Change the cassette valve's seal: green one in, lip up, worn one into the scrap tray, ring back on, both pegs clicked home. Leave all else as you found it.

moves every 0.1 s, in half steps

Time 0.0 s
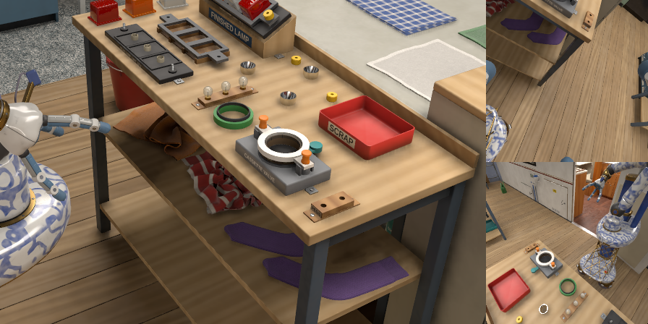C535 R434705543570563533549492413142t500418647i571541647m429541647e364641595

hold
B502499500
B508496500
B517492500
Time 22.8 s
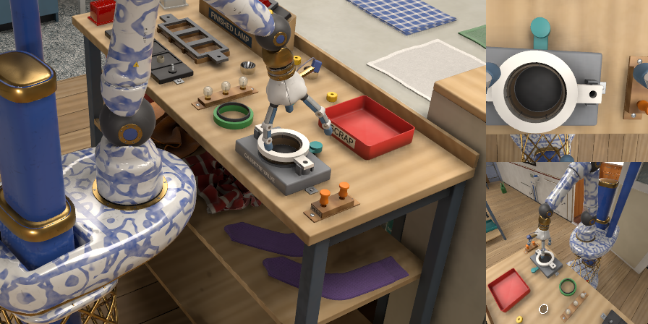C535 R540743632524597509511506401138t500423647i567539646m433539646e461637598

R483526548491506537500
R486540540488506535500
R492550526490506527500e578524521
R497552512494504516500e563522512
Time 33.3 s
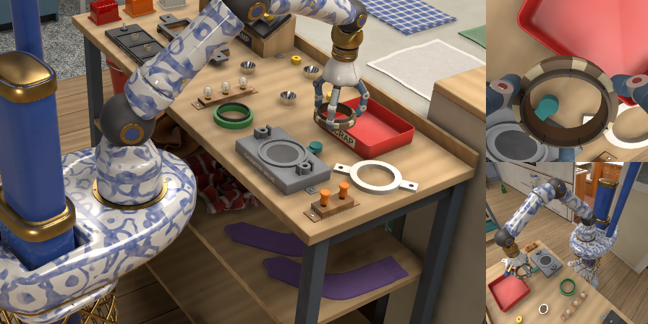C535 R567751661499600500566500425094t500444646i547526646m453527646e507661614

R556502540501464497500
R556502540501464497500
R562504542500464500500
R563510545500466500500
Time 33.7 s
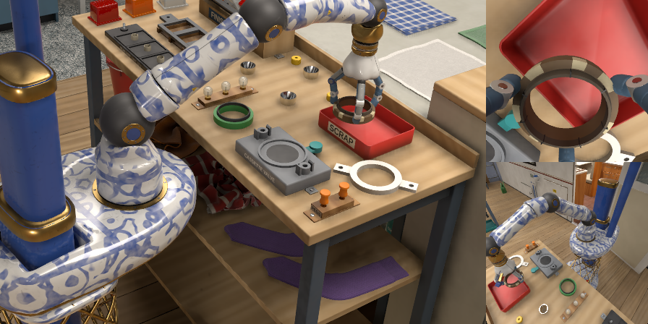C535 R581752671499600499586501448093t500444646i547526646m453527646e517675621

R549524534501474497500
R529532519501482497500
R513522509
hold
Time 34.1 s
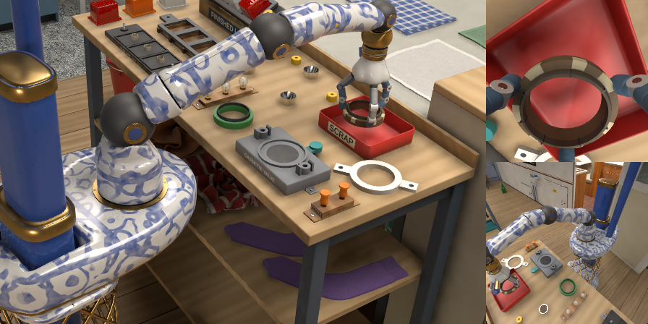C535 R587757675500600500591500458093t500444646i547526646m453527646e522687627

R500500500
Ri450474480
R502502499
R498522496
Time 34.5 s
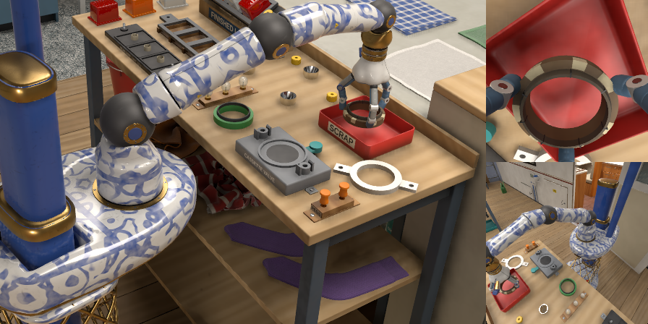C535 R587758675500600500591500458093t500444646i547527646m452527646e522687627

R497542495
R500550496
R499548498
R500534500e509514491
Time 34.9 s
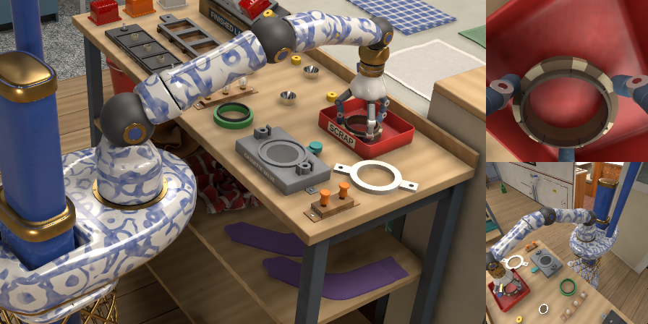C535 R587767674500600500591500458093t500444646i546527646m452527646e523689627

R500516500e507510492
R500506500e501502497
R500504500500498500500
Rm551473479
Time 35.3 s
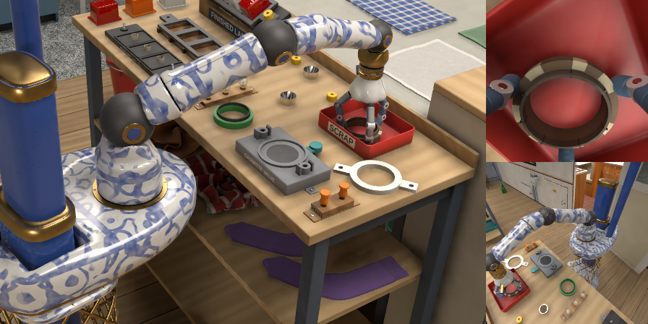C535 R587769675500600500591500458093t500444646i546527646m452527646e524690626

hold
Rt500529496i461479489m540478489
R499502498t500510500i486492499m514492499
R499500498t500499500i500500501m499500500
Rt500499500i501501500m499500500
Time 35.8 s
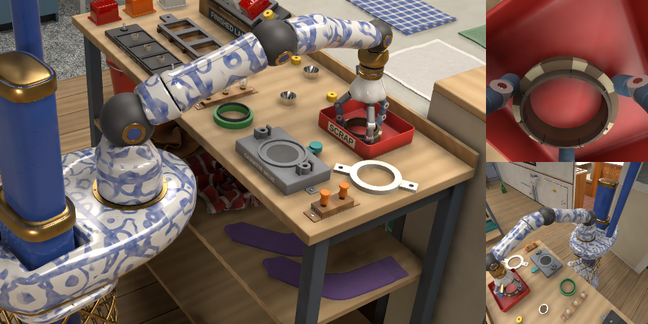C535 R587769674500600500591500458097t500442646i548528647m450528646e524690625

Rt500498500i501501500m499500500
Rt500498500i501501500m499501500
R500496500t500495500i505503500m496502500
R500470500t500491500i510506500m491506500
R500440500502502499500t500488500i512507500m489507500
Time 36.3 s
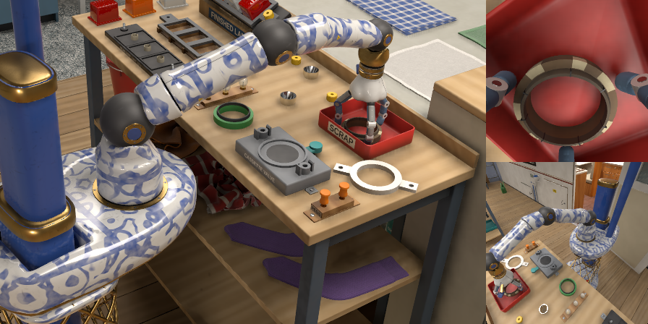C535 R587767674500600500591500459109t500436647i553531647m446530646e523689626

R494420501506508490500
R486416502513516481500t500496500
R470422503518518476500
R460436504519518475500
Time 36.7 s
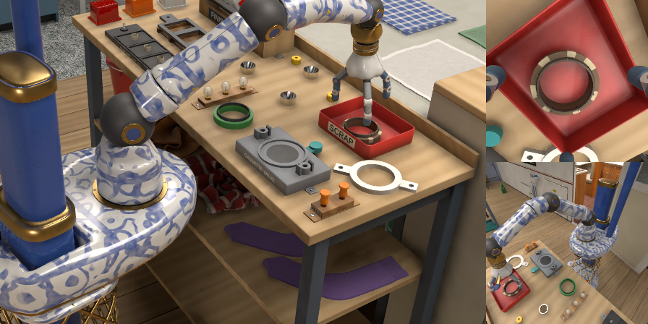C535 R585752675510599506587494451127t500428647i562536647m438535646e515671619

R447456505522520476500
R437470508525520477500
R429484509526518479500
R425496511527518483500
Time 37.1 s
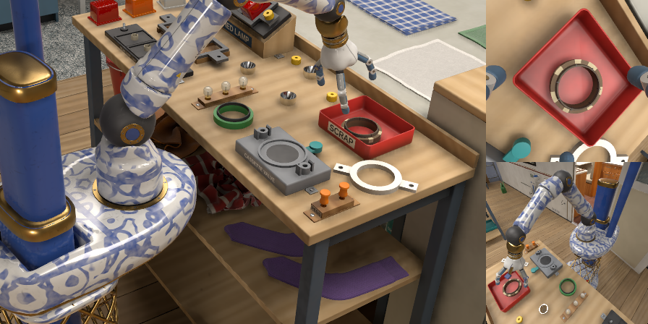C535 R572742677532592522576489436127t500428647i562536647m438536646e497652612

R425500511527518487500
R425502511529520491500
R420502513529520495500
R416502513526522503500
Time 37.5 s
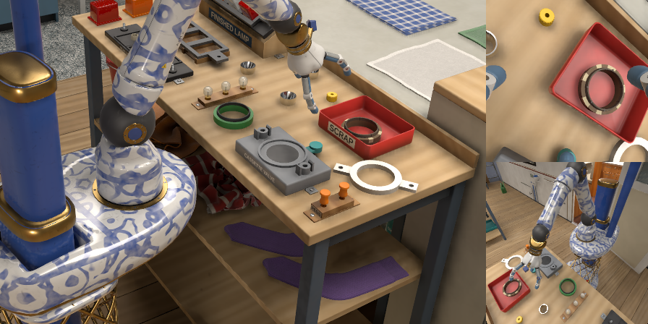C535 R556742680543583535565499424127t500428647i562536647m438536646e481644611

R412500515522522514500
R410500516517522521500
R419500516507522528500
R428500516497520532500
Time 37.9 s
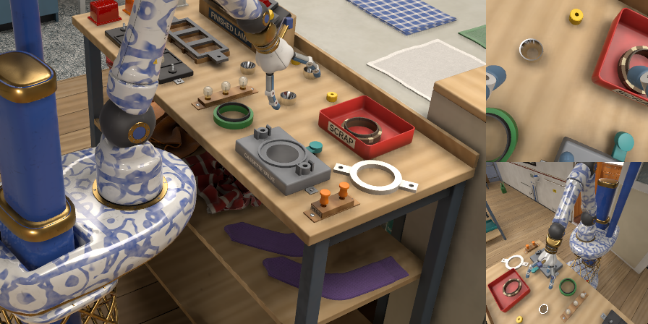C535 R537742683538584538550517415127t500428647i562536647m438536646e471640610

R433498516491518533500
R434498516489518532500
R434504516486520531500
R436512515483520530500e516508519
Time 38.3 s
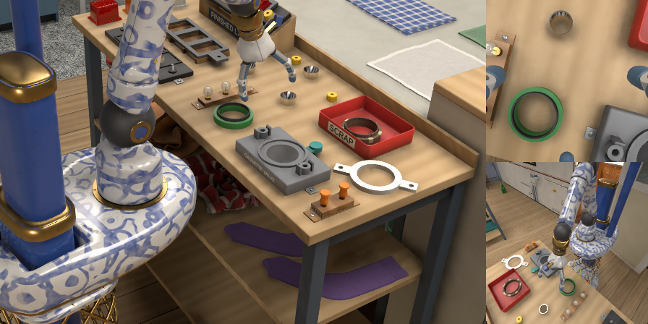C535 R523742685524593529534520408127t500428647i562536647m438536646e469640612

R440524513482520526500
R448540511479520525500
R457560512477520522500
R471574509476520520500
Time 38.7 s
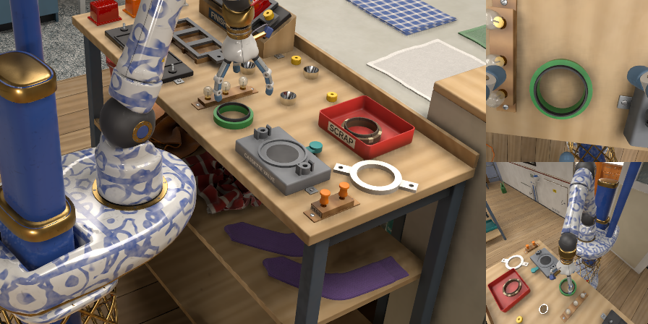C535 R509751688507599510515509401127t500428647i562536647m438536646e476644620

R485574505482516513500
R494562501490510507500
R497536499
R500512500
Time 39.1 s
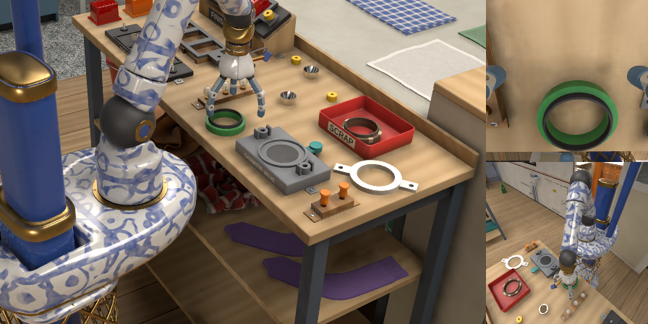C535 R507764688500600500506500400127t500428647i562536647m438536646e482651630

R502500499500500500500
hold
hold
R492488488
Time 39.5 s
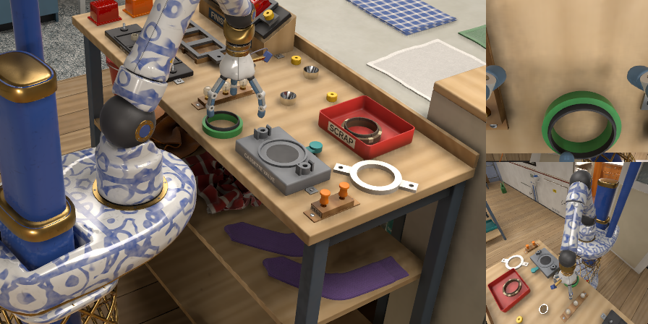C535 R507764688500600500506500400127t500428647i562536647m438536646e482651630

R482480475
R470484461
R465496454
R473510462
